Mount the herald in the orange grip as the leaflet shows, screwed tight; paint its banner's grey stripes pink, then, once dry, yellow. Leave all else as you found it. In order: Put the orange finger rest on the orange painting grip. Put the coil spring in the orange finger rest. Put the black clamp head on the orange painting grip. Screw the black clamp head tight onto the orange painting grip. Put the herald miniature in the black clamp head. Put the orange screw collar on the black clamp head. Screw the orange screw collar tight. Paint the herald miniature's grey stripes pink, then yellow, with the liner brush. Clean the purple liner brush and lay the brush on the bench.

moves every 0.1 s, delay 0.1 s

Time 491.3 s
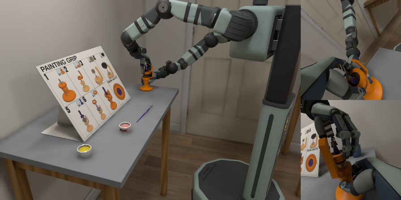C523 R494603556464540416407492536024t515521605i518558605m504556605r492555601e592550600 L494585555514599492450500413048t514492605i519432605m504432605r491464547e517504508

L501500500500509500500
L501500500500509500500
hold
Lt493476496
hold
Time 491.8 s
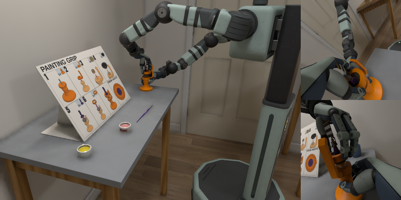C523 R494603556464540416407492536024t516521605i518558605m504556605r492555601e592550600 L494585556513599490440500420048t514492605i519432605m504432605r491464547e516508508

hold
hold
L502500500500506500500
L502500500500510500500
L501500499500509500500
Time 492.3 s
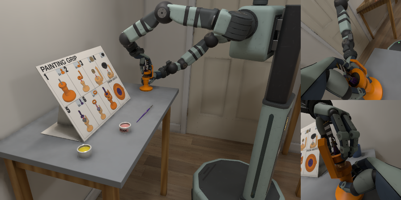C523 R494603556464540416407492536024t516521605i518558605m504556605r492555601e592550600 L494585556513599490438500421048t513493605i519432605m504432605r491464547e516509508

hold
hold
hold
hold
hold
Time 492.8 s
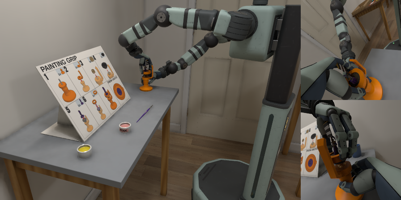C523 R494603556464540416407492536024t516521605i518558605m504556605r492554601e592550600 L494585555512599489433500426048t513492605i519432605m504432605r491464547e515512507

L502500499
hold
hold
R503507499t499518494i499490497m500496498r499501501 L502500499500496500500t495482497i500509499m501509498
R503506499t499506499i500496500m500498500r499500500 L502500499500492500500t498494500i500503500m501503500
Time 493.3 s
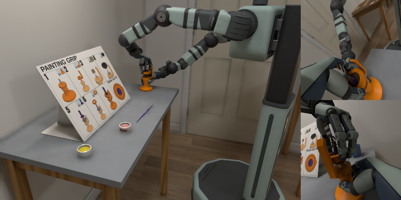C523 R494603556464540416407492536024t516521605i518558605m504556605r492554601e592550600 L494585555512599489433500426048t513492605i519432605m504432605r491464547e515512507

R504505499t500499500i500501500m500501500r500501500 L502500499500491500500t501500500i500499500m499500500
R503504499 L501500500500493500500t502501500m500499500
R503503499t500499500i500501500m500501500r500501500 L501499499500495500500i500499500
Rt500499500m500501500r499502500 L502498499500496500500t501501500i500499500m500499500
Rt500497500i500503500m500503500r499504501 L502491500500494500500t500503500i499497500m500498500
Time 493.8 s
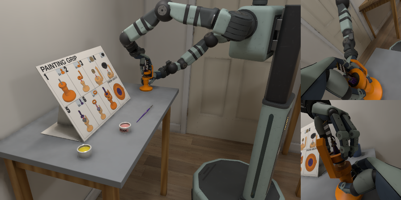C523 R494603556464540416407493536027t516519605i518560605m504557605r492555600e592550600 L494585555513599491444500417052t512494604i519431605m504430606r491464547e517506508

R503502501t499494500i500507500m500508500r499509501 L501483500500491500500t500506500i500492500m500493500r500501502
R506498507t498491500i500510500m500511500r499512502 L501474500500487500500t500505500m501492500r500502505
R508494515t498493500i499507500m499508500r498514502 L502469500500483500500t500503500m501495500r500502506
R509490520t498496500i499502500r496512501 L502465501500481500500r500501505
R511489520500502500500r498503500 L503466500500480500500r500500504
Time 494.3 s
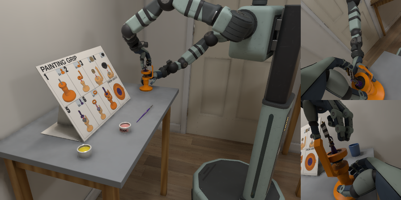C523 R495603559465541416407494536045t514512605i518569606m504568606r491566602e593548603 L494576555515599494461500408064t513499604i519423606m505422606r491466551e520493508

R511489514499506499500r499499500 L502471495500480500500
R510490508499511498500i500499500 L502479490499481500500t500499500
R510490501499514498500 L501485488499482500500
R510490498500516498500 L501489488500482500500
R510491496500517498500 L501491490500485500500
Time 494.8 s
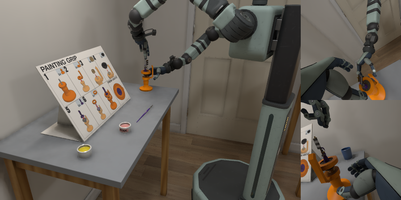C523 R500598565455541421413496548046t513510605i517568606m503568605r489569602e597542612 L494563552516599499495500400064t512499604i519423605m505422606r491466555e529476505

R509492496500517497500 L502494493500490500500
R509493496499516497500 L502497496500495500500
R507493496499514498500
R506495497500512498500 L501499500
R505496497500509499500
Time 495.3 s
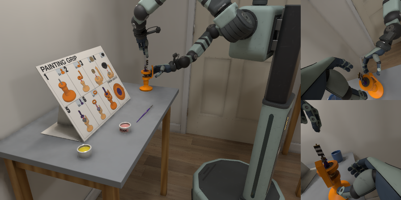C523 R503594564436543437430501571046t513510605i517568606m503568605r489569602e598540615 L494560549516599502512501401064t512499604i519423605m505422606r491466555e533471503

hold
hold
R501499500500500500500
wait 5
L502498501
hold
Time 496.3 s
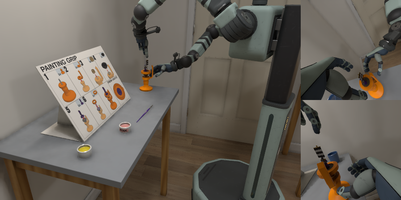C523 R504593563431544442436501577046t513510605i517568606m503568605r489569602e598540614 L494560549516599502511500401064t512499604i519423605m505422606r491466555e533471503

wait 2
Li500499500m500501500
Lt500503500i499496500m499513497
Lt500507500i496492500m499530485
Lt500510499i494490498m499536469
Lt500509499m501528461
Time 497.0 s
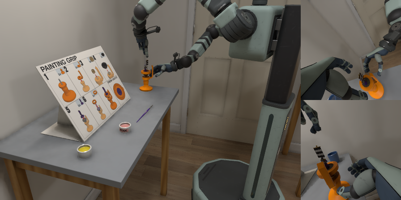C523 R504593563431544442436501577046t513510605i517568606m503568605r489569602e598540614 L494560549516599502511500401062t512502604i518418606m505436602r491466555e533471503

hold
Lm501504486
Lm500501495
hold
L501500494500497500500t500497501i499503500m500500499
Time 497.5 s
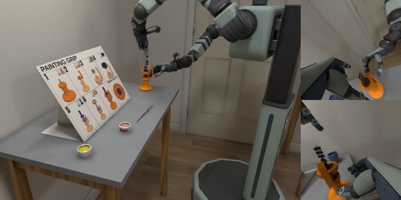C523 R504593563431544442436501577046t513510605i517568606m503568605r489569602e598540614 L494560549516599502511500401059t512511603i513415605m505463563r491466555e533471503

L501501482500492500500t500493501i499507497
L501503468499486500500t500491499i499509492
L502504454499480501500t500490494i500508489
L502508445499476502500t500489489i500507488
L502514440498473502500t500489488i500508492
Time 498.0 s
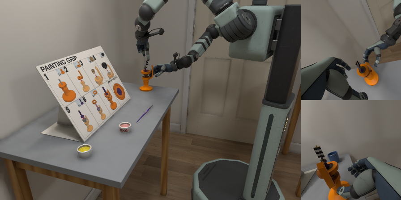C523 R504593563431544442436501577046t513510605i517568606m503568605r489569602e598540614 L494562534515599505534500406042t513499601i513427597m505463562r491466555e536467498

L501523440497473502500t501489491i501509496
R501500501 L501531442497473503500t501489495i502510498
L502537444496474503500t501490498i501510500
L503539446495475503500t501490499i501505500
L503539447495476504500t501491500i500505500
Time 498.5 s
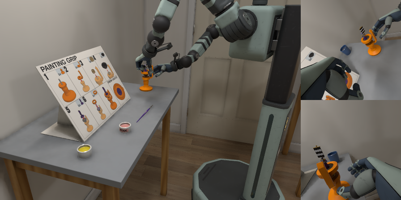C523 R504593563431544442436501577046t513510605i517568606m503568605r489569602e598540614 L494577504507600506574499432018t514483591i514441591m505463562r491466555e533467487

L503539448495476505500t500497500i500502499
L503540454495479504500t500499499i502509497m500500498r500500499
L502541467496485503500t499505500i500502500m500500501r500500501
L501538481497491502500t500501500i500501501m500500501
L502531492t500497501m500500501r500500501
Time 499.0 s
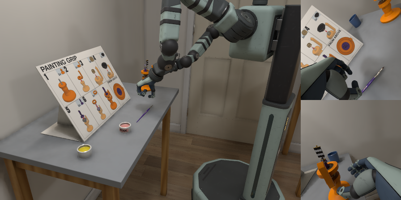C523 R504593563431544442436501577046t513510605i517568606m503568605r489569602e598540614 L495598481500600500592500461011t514479590i515447590m505464562r491466555e521482476

L502519499t501493498i501505498m500500499r500500499
L501507501t500499500i500500501m500500499r500500499
Lt501500500i500500501m500499500
L502499500t500501501i499497501m500500501
Lr500500501
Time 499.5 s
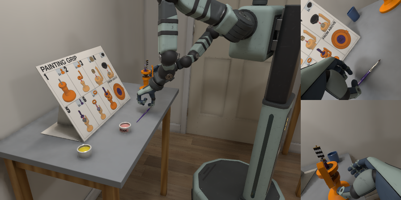C523 R504593563431544442436501577046t513510605i517568606m503568605r489569602e598540614 L495605480500600499593500463009t514476590i515447592m505463562r491466555e517491474

Lt500499500
L501500500
L501502500
L501504500
L501505500
L501505500500501500500
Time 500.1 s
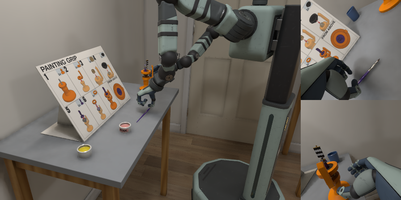C523 R504593563431544442436501577046t513510605i517568606m503568605r489569602e598540614 L495607480500600499593500463008t515475591i515446591m505464563r491466556e517492473

L502505500
L502505500
L502505500
L501505500501500500500
L501505500
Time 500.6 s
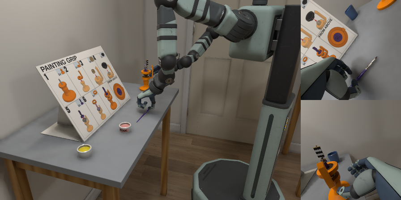C523 R504593563431544442436501577046t513510605i517568606m503568605r489569602e598540614 L495610480500600499593500462008t515475591i515446591m505464563r491466556e516495472

L502505499500501500500
L502504500
L501504500
L501503500
L501503500
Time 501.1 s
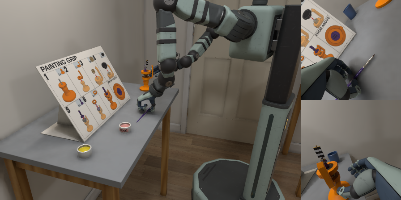C523 R504593563431544442436501577046t513510605i517568606m503568605r489569602e598540614 L495613480500600500592500461008t515475591i515446591m505464563r491466556e515498471

L501503500
L502503500
L502499500
Li500500501
hold
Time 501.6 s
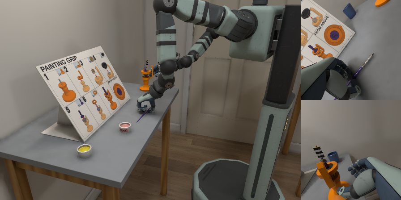C523 R504593563431544442436501577046t513510605i517568606m503568605r489569602e598540614 L495614481500600500592500461008t514475590i515446591m505464563r491466556e515499471

hold
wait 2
Lt500498500i500502501
Lt500496500i500505500
Lt500496500
Lt500497500i501505500
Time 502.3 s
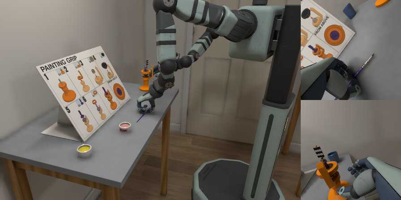C523 R504593563431544442436501577046t513510605i517568606m503568605r489569602e598540614 L494614481500600500592500461004t514473590i515449592m505464563r491466556e515499471

Lt500498500i500505500
hold
Lt500497500i500504500
Lt500497500i501504500
Lt500496500
Lt500499499i500501499r500500499
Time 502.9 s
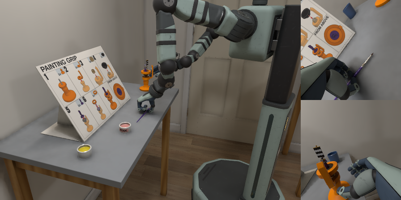C523 R504593563431544442436501577046t513510605i517568606m503568605r489569602e598540614 L495614481500600500592500461000t514469591i516455592m505464563r491466556e515499471

Lt500497498i500503498m500500498r500500498
L502501500t501495496i501505496m500500497
Lr500500497
Lt501494497i501506497m500500497
Lm500500497r500500498
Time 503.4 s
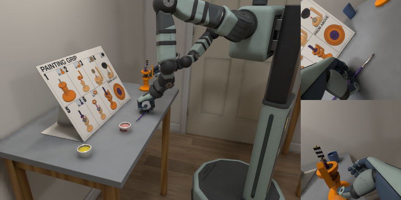C523 R504593563431544442436501577046t513510605i517568606m503568605r489569602e598540614 L495614480500600500592500461000t515469589i516455591m505464560r491466553e515499471

Lr500500498
L501500499m500500497r500500498
hold
Lm500500497r500500498
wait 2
Lm500499498r500499498
L501501499
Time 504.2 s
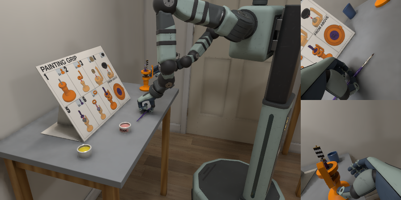C523 R504593563431544442436501577046t513510605i517568606m503568605r489569602e598540614 L495614481500600500592500461000t515469590i516455591m506463553r491465548e515499471

hold
hold
L501498500t501495498r500499499
L501496499
L501494500
L501491500
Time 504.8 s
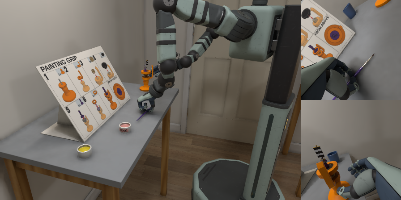C523 R504593563431544442436501577046t513510605i517568606m503568605r489569602e598540614 L495613480500600500592500461000t515469590i516456591m506462553r491464547e515499471

L501488501
L501486500
L501485500
L501485500
L502485501
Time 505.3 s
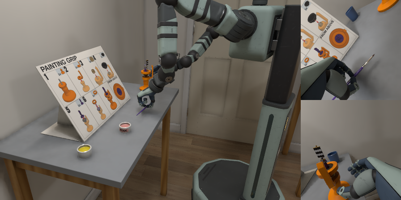C523 R504593563431544442436501577046t513510605i517568606m503568605r489569602e598540614 L495607480500600500592500461000t515469590i516456591m506462553r491464547e516493473

L502487500
L501492500
hold
L501499500
hold
L501498499t501493497i502507495
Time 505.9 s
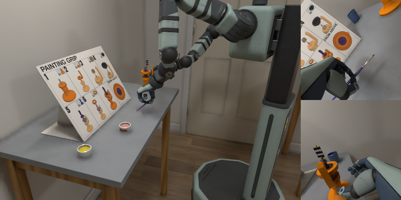C523 R504593563431544442436501577046t513510605i517568606m503568605r489569602e598540614 L495603480500600500592500461000t515469590i516456591m506462553r491464547e518489474

L498496492498499502500t501490495i502510493
L494494483494499503500i502511493
L490492474491498505500t501489495
L488490468489497506500
L486488463488497507500
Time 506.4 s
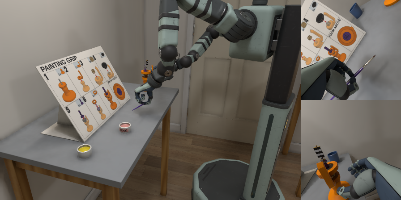C523 R504593563431544442436501577046t513510605i517568606m503568605r489569602e598540614 L491600472495599491593501464000t514468590i516456592m506462553r491464547e519487474

L485488461487497508500
L485488460487497508500
L485488460487497508500
L484488460486496508500
L485488460486496507500
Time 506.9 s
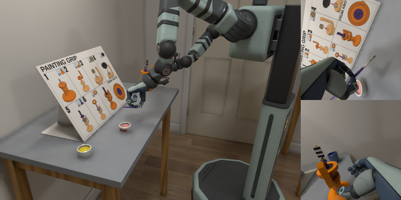C523 R504593563431544442436501577046t513510605i517568606m503568605r489569602e598540614 L482594451483593468595506468000t514468590i516456592m506462553r491464547e519486475

L485487460486497507500
L485488461487497508500
L486490464488497507500
L489493469490497506500
L493500480493498504500
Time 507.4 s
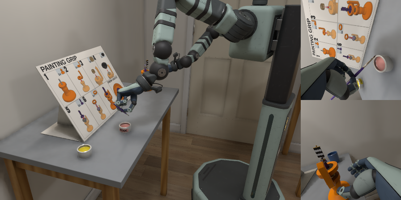C523 R504593563431544442436501577046t513510605i517568606m503568605r489569602e598540614 L474589430475581447595511472000t514468590i516456592m506462553r491464547e518489475

L498508491
L501507498499500501500
hold
L502499500
hold
L501500500
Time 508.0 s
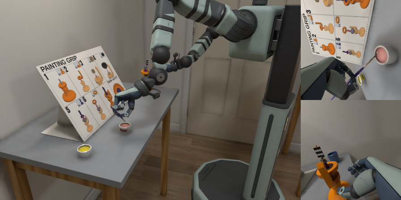C523 R504593563431544442436501577046t513510605i517568606m503568605r489569602e598540614 L472591426474578443595512473000t514468590i516456592m506462553r491464547e517493473

L500504502t503489494i503512491
L499508503
L499510502
L501511501
L502511500
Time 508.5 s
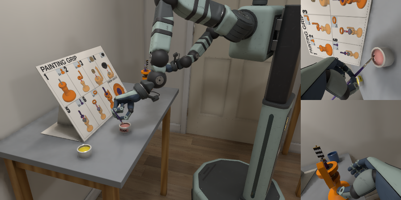C523 R504593563431544442436501577046t513510605i517568606m503568605r489569602e598540614 L471595427474578443595512473000t515468591i516456592m506462553r491464547e516495472

L501511500
L501507500
hold
hold
hold
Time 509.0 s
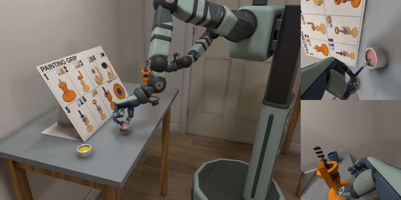C523 R504593563431544442436501577046t513510605i517568606m503568605r489569602e598540614 L471599427474578443595512473000t515468591i516456592m506462553r491464547e515499471

L503499500
hold
hold
L500497500
L500492500
L501486500
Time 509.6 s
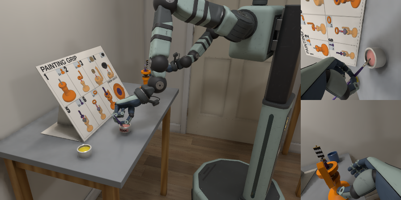C523 R504593563431544442436501577046t513510605i517568606m503568605r489569602e598540614 L472599427474578443595512473000t515468591i516456592m506462553r491464547e515498471

L502482500e504486503
L502481500
L501482500
L501485500
L501490500
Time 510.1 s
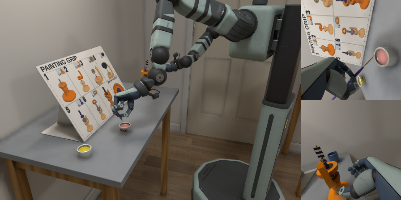C523 R504593563431544442436501577046t513510605i517568606m503568605r489569602e598540614 L472591427474578443595512473000t515468591i516456592m506462553r491464547e517492473

hold
hold
hold
L505497514503499500500
L510494529506498499500
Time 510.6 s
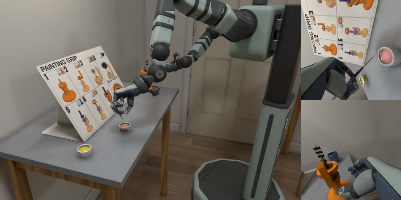C523 R504593563431544442436501577046t513510605i517568606m503568605r489569602e598540614 L471588427474578443595512473000t515468591i516456592m506462553r491464547e517490474

L514490542510498498500
L516489549512497497500
L517489551512497497500
L517489553513497498500
L517489553513496498500
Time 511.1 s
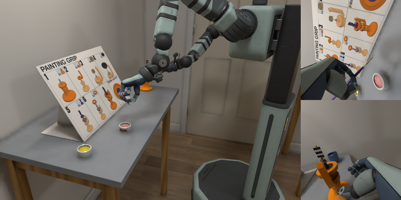C523 R504593563431544442436501577046t513510605i517568606m503568605r489569602e598540614 L478585448479587456597513479000t515468591i516456592m506462553r491464547e522480482

L517490552513496497500
L517490552513497497500
L518490552513497497500
L517489552513497497500
L517489553513497497500
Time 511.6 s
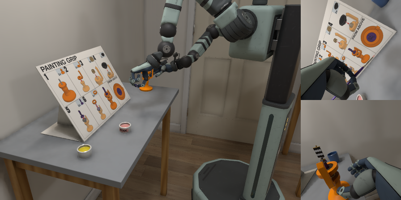C523 R504593563431544442436501577046t513510605i517568606m503568605r489569602e598540614 L486580476484596477598513488000t515468591i516456592m506462553r491464547e532470495

L518490553513497497500
L517490552513497498500
L517491552512497498500
L515492550510497498500t501490495
L511494545507498498500
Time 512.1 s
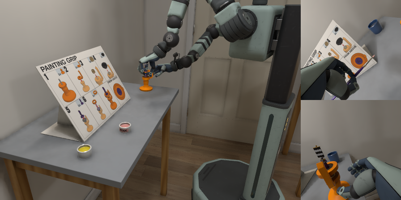C523 R504593563431544442436501577046t513510605i517568606m503568605r489569602e598540614 L494575504489599498599511496000t515468590i516456592m506462553r491464547e544464510

L506497540505499499500
L503500537504499499500
L501502534503499499500e506506513
L499502530e500505506
L499501525e499505505
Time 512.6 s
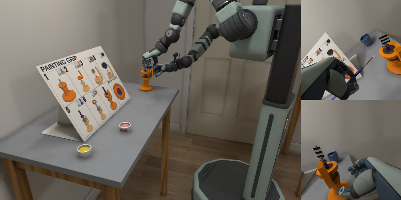C523 R504593563431544442436501577046t513510605i517568606m503568605r489569602e598540614 L497574526491599507600509499000t515468591i516456592m506462553r491464547e553465522

L500500514
L501500505
hold
hold
hold
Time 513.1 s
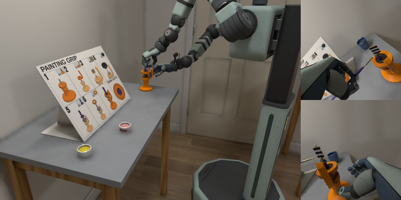C523 R504593563431544442436501577046t513510605i517568606m503568605r489569602e598540614 L496575533491599508600509500000t515468591i516456592m506462553r491464547e553466524

hold
L500499499
L500499498
hold
hold
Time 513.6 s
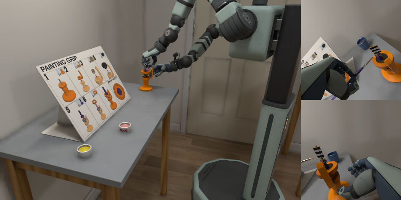C523 R504593563431544442436501577046t513510605i517568606m503568605r489569602e598540614 L496575533491599508600509499000t515468591i516456592m506462553r491464547e553466523

hold
L501496501
L500493502
L500492502
L501493501
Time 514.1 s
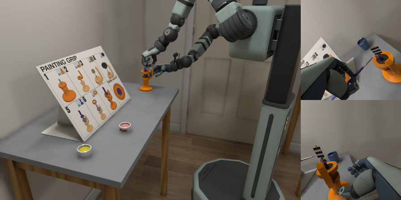C523 R504593563431544442436501577046t513510605i517568606m503568605r489569602e598540614 L496574533491599507600509500000t515468591i516456592m506462553r491464547e554466523

L501495501
hold
hold
hold
L500499500
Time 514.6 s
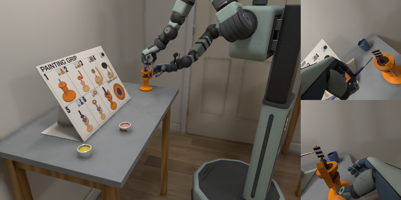C523 R504593563431544442436501577046t513510605i517568606m503568605r489569602e598540614 L496572533491599508600509500000t515468591i516456592m506462553r491464547e555464522

L499499500
L499500501
L499500502
hold
L500499502
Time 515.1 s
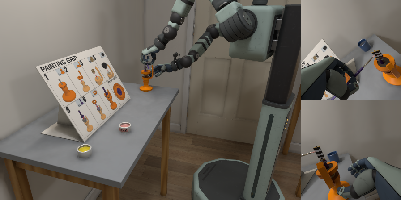C523 R504593563431544442436501577046t513510605i517568606m503568605r489569602e598540614 L495572534491599508600509500000t515468591i516456592m506462553r491464547e555465522

L502499502
L503499503
L503499502
L503499503
L504499503e499501500
